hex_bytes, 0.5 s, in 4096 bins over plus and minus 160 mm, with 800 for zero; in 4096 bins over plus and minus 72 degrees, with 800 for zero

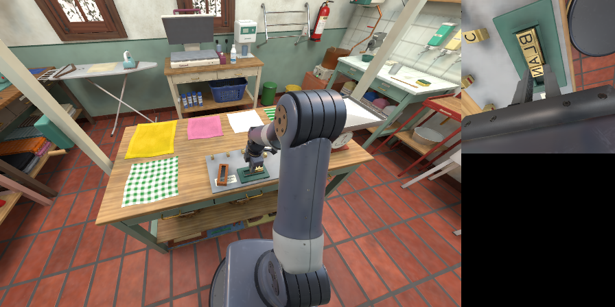R 108 630 469, -1 100 1, 25 1 -97, 19. Base. Camera 699, 0 74 67, 100 0 0

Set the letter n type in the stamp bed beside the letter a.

80580382A800800800E3B800800800
